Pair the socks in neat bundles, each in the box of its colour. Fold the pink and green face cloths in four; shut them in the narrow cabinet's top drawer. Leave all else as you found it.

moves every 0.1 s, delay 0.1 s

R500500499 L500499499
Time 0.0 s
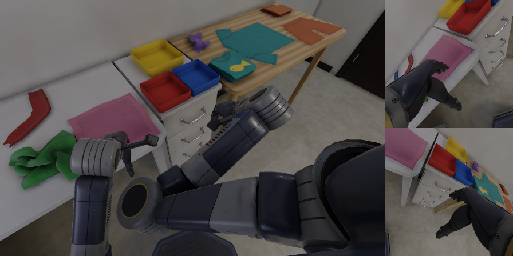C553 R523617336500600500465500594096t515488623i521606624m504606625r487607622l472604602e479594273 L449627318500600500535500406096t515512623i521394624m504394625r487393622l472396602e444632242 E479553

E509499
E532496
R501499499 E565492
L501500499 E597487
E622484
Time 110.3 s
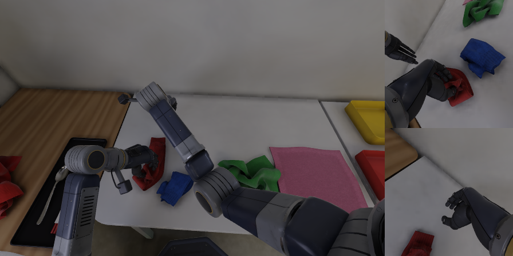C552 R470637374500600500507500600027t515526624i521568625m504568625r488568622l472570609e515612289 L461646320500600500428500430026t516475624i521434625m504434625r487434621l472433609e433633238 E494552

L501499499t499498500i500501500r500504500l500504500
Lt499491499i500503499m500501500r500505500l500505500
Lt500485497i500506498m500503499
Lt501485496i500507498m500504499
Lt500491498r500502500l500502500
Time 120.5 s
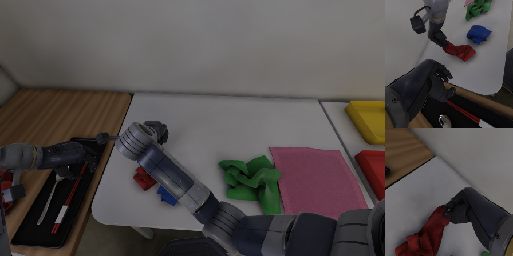C552 R465636341500600506503494600000t515539625i522552626m502548626r487547621l472549609e520624271 L419627310500600500425500434022t515472624i521435625m504435625r487435621l472432610e406622236 E494552

R501492491500503500500
R499489486501505500500
R499489482500506500500
R498492480500507500500
R497496480500507500500
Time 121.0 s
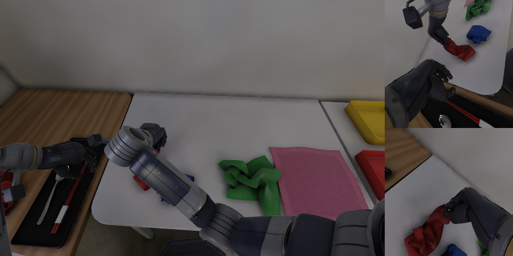C552 R464631334501600507512493599000t515539625i522552626m502548626r487547621l472549609e518624270 L419627310500600500425500434022t515472624i521435625m504435625r487435621l472432610e406622236 E494552

R496500479499508500500
R495502478499509500500
R495504479499508500500
R495507480498508500500
R494509481497509501500
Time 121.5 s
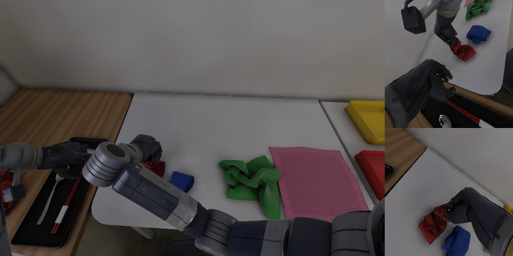C552 R461632323502600505527495596000t515539625i522552626m502548626r487547621l472549609e515623267 L419627310500600500425500434022t515472624i521435625m504435625r487435621l472432610e406622236 E494552

R493511483497509501500
R493513485497509501500
R494515487498508501500
R495515491499506501500
R497513493499505500500
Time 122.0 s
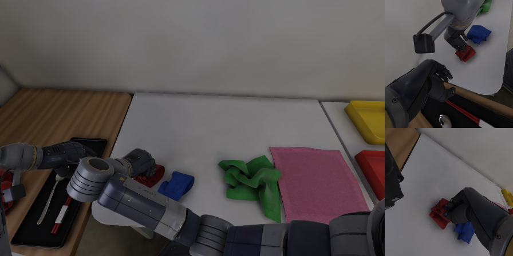C552 R457640315500600500542499591000t515539625i522552626m502548626r487547621l472549609e512622264 L419627310500600500425500434022t515472624i521435625m504435625r487435621l472432610e406622236 E494552

R498510495499504500500
R499508497500502500500
R500504498500501500500
hold
hold
